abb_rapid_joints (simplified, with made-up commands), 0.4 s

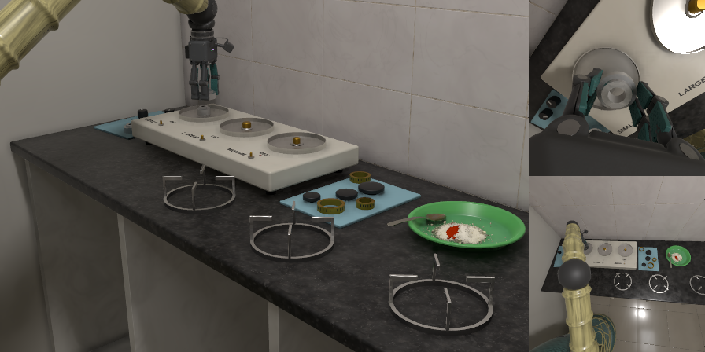R joints 131 7 23 71 -23 -66 88, 909 -117 147, 0 0 -100, -92 -39 0, 57. Torso joints 535. Base. Camera -443 -1576 597, 69 64 -34, 67 -74 -2
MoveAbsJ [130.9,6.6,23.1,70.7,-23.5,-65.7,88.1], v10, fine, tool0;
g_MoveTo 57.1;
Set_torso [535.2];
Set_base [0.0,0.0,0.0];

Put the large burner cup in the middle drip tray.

MoveAbsJ [131.9,13.4,20.1,72.7,-26.1,-65.0,82.1], v300, fine, tool0;
g_MoveTo 49.5;
Set_torso [534.4];
